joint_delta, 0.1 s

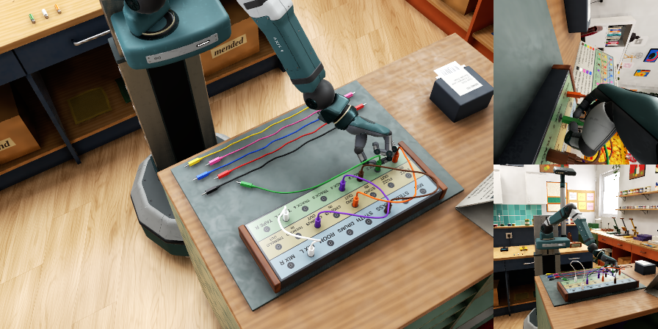R joints -34 55 93 -30 -57, 661 379 84, 73 -11 -67, 24 97 10, 3, tips 17 32 108, 18 56 109, 7 45 63. Torso joints 705. Base. Camera 1245 -136 1147, -56 16 -81, 38 92 -7

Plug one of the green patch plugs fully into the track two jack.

R500491489539477507t500495500i499505500m500500500 B500500500
